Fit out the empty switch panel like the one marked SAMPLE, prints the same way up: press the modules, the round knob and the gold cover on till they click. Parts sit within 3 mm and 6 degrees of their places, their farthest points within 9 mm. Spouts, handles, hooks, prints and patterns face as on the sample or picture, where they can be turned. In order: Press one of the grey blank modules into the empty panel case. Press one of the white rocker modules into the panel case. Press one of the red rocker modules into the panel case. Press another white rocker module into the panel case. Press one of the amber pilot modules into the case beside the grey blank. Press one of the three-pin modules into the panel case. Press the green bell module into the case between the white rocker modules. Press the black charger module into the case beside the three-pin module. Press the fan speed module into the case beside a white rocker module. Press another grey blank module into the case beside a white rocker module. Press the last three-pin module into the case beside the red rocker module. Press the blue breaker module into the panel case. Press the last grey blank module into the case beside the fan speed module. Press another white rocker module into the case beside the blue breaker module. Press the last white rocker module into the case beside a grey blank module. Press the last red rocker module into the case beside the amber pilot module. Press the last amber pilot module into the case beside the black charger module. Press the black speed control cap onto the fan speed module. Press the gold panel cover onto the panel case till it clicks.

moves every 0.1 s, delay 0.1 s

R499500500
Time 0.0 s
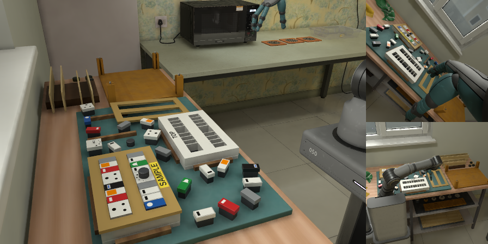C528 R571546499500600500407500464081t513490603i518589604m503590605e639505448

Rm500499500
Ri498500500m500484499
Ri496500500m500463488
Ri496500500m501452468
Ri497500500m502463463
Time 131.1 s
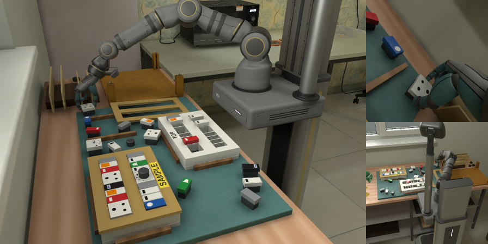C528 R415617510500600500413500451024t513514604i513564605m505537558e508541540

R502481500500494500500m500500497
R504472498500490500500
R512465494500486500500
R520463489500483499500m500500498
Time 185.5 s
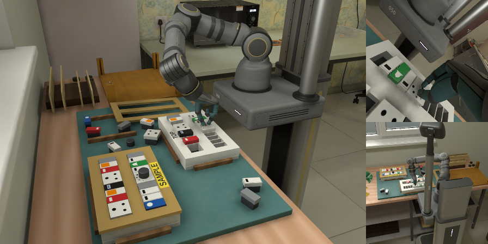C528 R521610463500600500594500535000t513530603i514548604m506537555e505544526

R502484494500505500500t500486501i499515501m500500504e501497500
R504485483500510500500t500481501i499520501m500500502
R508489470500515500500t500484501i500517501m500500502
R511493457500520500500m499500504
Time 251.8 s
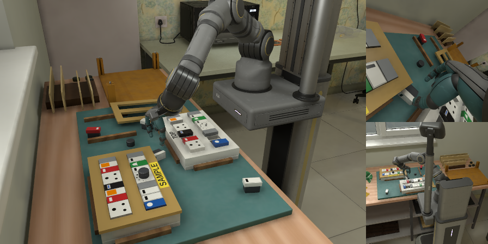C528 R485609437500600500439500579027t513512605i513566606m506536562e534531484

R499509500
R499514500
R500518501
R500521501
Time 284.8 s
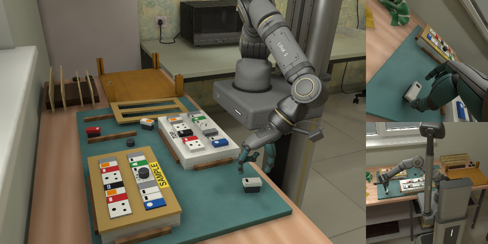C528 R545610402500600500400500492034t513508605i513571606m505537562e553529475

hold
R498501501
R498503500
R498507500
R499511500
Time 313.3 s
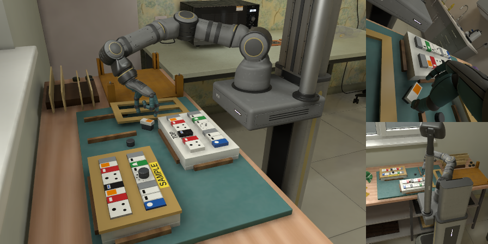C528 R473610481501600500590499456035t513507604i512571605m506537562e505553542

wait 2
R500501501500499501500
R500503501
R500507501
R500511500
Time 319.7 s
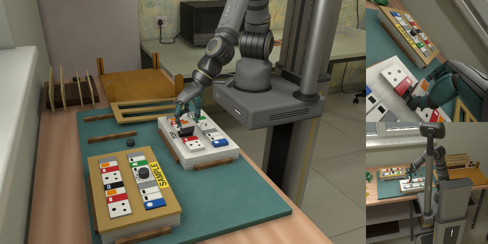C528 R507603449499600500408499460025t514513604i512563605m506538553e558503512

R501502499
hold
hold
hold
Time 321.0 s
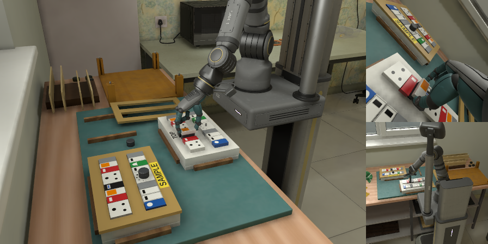C528 R506609449499600499407499463025t513513604i512563605m506538553e556504508

hold
hold
hold
R499502500t501520496i503481495
R499504500t502530491i505471490
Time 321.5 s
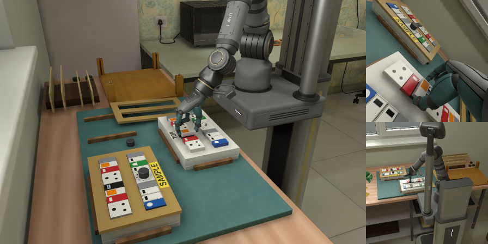C528 R506609449499600499407499463025t513513604i512563605m506538553e555504507

R499507500t502535488i505467487
R499509501i503467487
R500512500t501536488
R499514500t502535488
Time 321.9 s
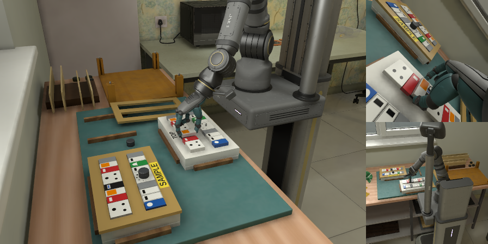C528 R506611449499600499407499464024t513514604i513562605m506538553e555505506

R500512500
R500513501
R499514501
R499513501
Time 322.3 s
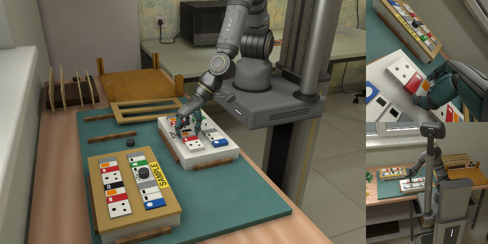C528 R506613449499600499407498463024t512514604i512562605m506538553e554506504

R499511500
R499509501
R499505501
R499501501
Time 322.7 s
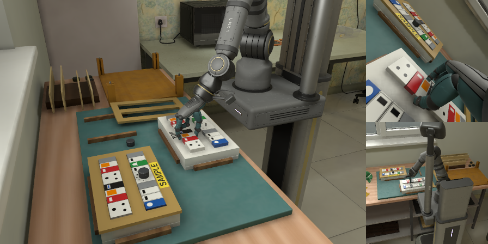C528 R506613449500600499407499463024t512513604i512562605m506538553e554506504

R500500501
hold
hold
hold
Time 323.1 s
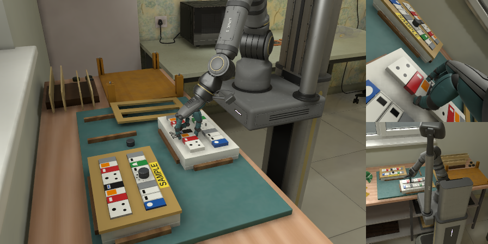C528 R506613449499600499407499463024t512514604i512562605m506538553e554506505

hold
R499500500t502519496i503482496
R499499500t501500500i500499500
Rt500499500i500501500
Rt500499500i500501500
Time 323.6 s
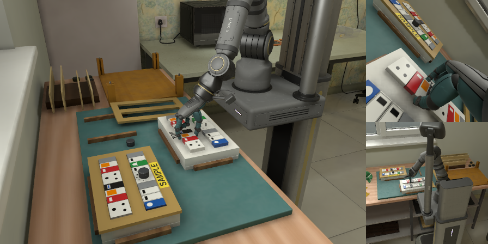C528 R506613449499600499407499463026t513512604i512564605m506538553e554506505

Rt500499500i500502500
R500498501t500498500i500502500
R500495501t500493500i500508500m500499503
R499491501t500495500i500506500m500500505
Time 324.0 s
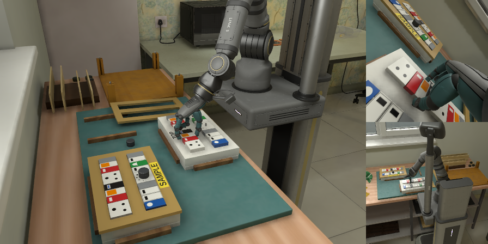C528 R506613449499600499407499463031t512509604i512567605m506538553e554505505

R496486501500502500500t500498500i501504500m500500505
R490484502500504500500m500500505
R476485505500510500500m500499504
R460489508500514499500t500501500m500499504
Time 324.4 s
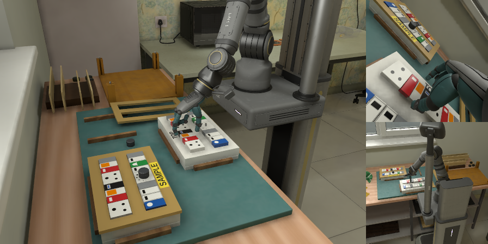C528 R504608449499600499406499467035t512507604i512571605m506537560e555504507

R447494510500519499500
R440497511500521499500
R437499511500522500500
R437500511500522500500
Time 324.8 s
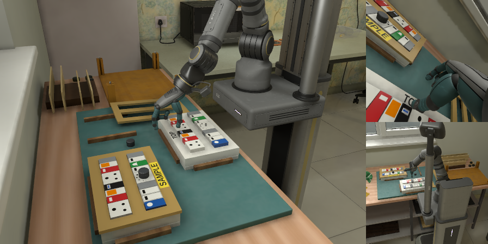C528 R486607452500600500401500488034t512507604i513571605m506536562e548507504

R439504511500521500500
R444508510500520500500
R455513509500517500500
R467517506500513501500
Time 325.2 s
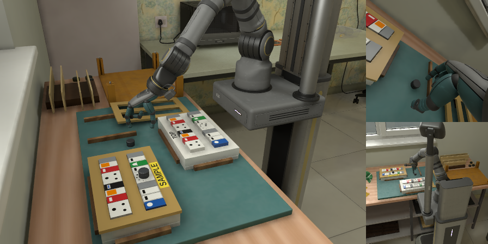C528 R468609455501600500401501511034t512507604i513571605m506536562e539514499

R481516504500509501500
R491513502500506501500
R497508501
hold
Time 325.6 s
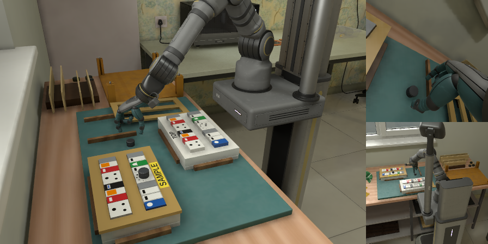C528 R463613455500600500402500519034t512507604i513571605m506536562e535518495

hold
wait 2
R499501500
R499504500500500499500
R499508500
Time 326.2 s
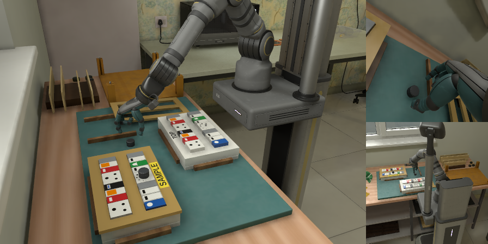C528 R463614455500600500402500519034t512507604i513571605m506536562e535519495

R499512500
R500514500
R500515500
R500514501
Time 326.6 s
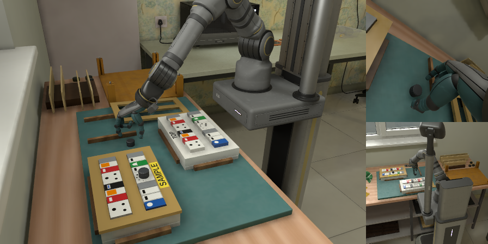C528 R463618455501600500402501520034t512507604i513571605m506536562e534521493

R499511501
hold
hold
hold
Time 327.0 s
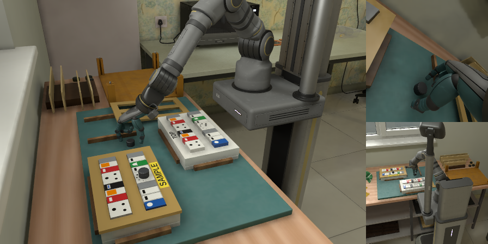C528 R463621455501600500402501520034t512507604i513571605m506536562e533522492

hold
Rt500505500i500494500
hold
Rt500505500i500494500
Rt500504500i500495500
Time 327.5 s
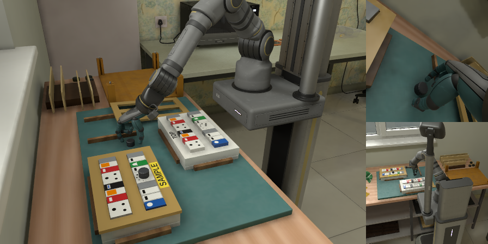C528 R463621455501600500402500520027t513511604i513566605m506536562e533522492

Rt500504500i500495500
Rt500504500i500496500
Rt500504500i500496500
Rt500504500i500496500
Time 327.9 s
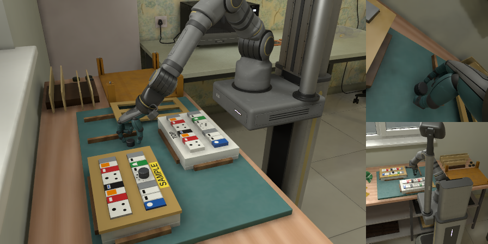C528 R463621455501600500402500520021t513516604i513561605m506536562e534522492

Rt500504500i500496500
Rt500504500i500496500
Rt500504500i500496500
Rt500504500i500496500
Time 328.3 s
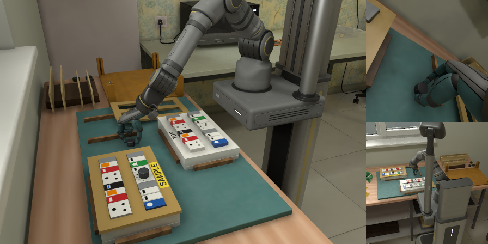C528 R463621455501600500402500520014t513520604i513556605m506536562e533522492

Rt500504500i500496500
Rt500503499i500497499
Rt500508498i501492498m500500498
Rt501513496i502487495m500500497
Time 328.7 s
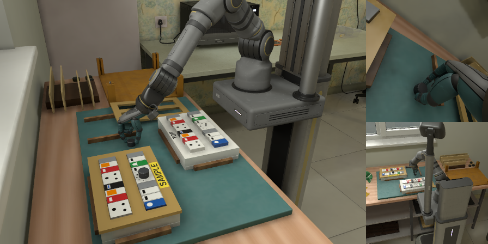C528 R463621455501600500402500520012t513521604i513555605m506537562e534522492

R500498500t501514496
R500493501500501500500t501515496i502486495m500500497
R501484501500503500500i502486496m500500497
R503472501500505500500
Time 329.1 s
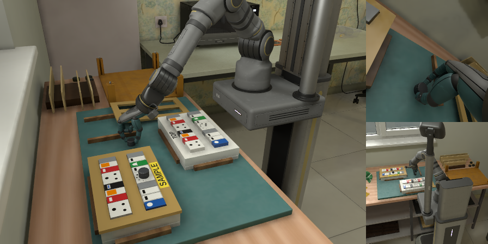C528 R463620455500600500402500520011t513522604i513554605m506537558e534522492

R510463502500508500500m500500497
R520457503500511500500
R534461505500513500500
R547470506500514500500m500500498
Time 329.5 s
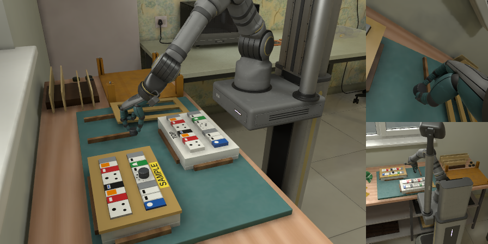C528 R470606456500600500405500532000t513531602i514545602m506537555e539515496

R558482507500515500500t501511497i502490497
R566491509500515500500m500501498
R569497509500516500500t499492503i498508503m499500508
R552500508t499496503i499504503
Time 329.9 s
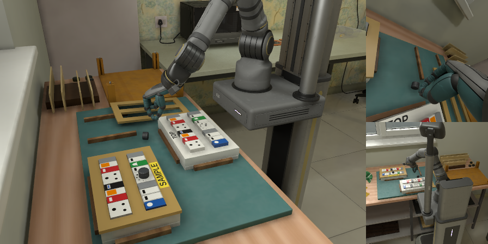C528 R488603458500600499411500546000t513533602i515544603m506537555e549509500

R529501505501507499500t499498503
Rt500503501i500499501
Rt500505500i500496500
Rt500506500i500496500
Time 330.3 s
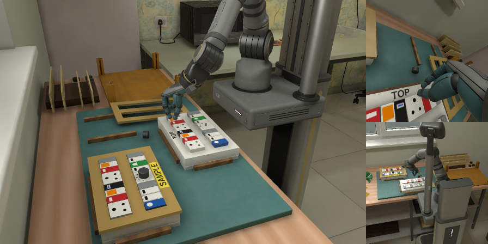C528 R495603460500600500414500551000t513532605i514546605m505537562e552508501

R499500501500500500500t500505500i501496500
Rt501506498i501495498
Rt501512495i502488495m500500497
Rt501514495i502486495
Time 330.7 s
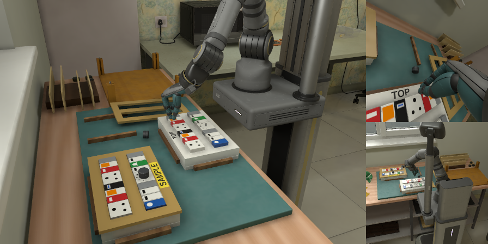C528 R495603460500600500414500551000t513536604i514543605m505537561e552508501

Rt501505499i501495499
R499499501499501500500t501501499i501498499
R498499501499502501500t501492500i500508501m500500501
R495499502498505502500t500483500i498518501m500500503
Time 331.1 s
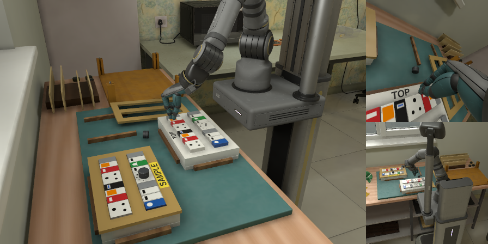C528 R495603460500600500414500552000t513533605i515543605m505537559e552508501

R492500504497509503500t500481500i498521501
R489500505495514505500i499519500
R485500507493518506500t500493499i499509498
R483499507493521508500i500503499
